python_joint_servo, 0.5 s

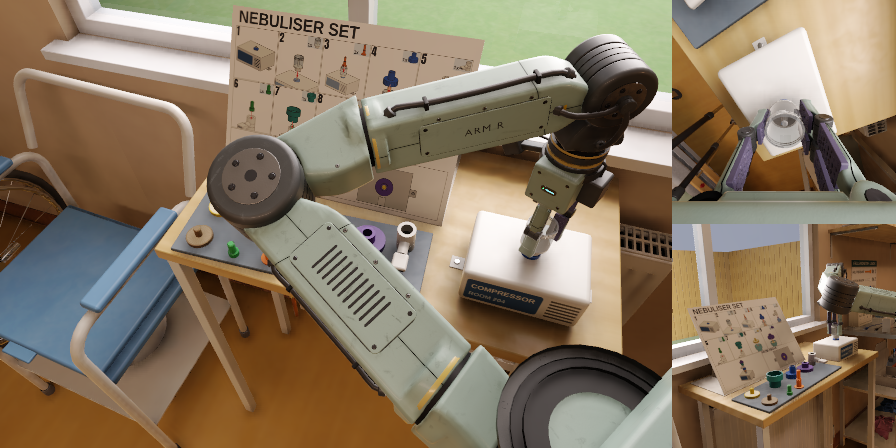R joints -11 100 69 129 -111 -99 51, 423 -284 113, 0 -1 -100, 14 -99 1, 38. Torso joints 616. Camera 251 179 647, 53 -37 -77, -61 -79 -4
arm.servo_j([-0.200, 1.740, 1.211, 2.253, -1.932, -1.725, 0.888])
arm.gripper.move(0.038)
torso.move(0.616)

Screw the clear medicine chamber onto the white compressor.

arm.servo_j([-0.200, 1.746, 1.220, 2.251, -1.938, -1.718, 2.033])
arm.gripper.move(0.029)
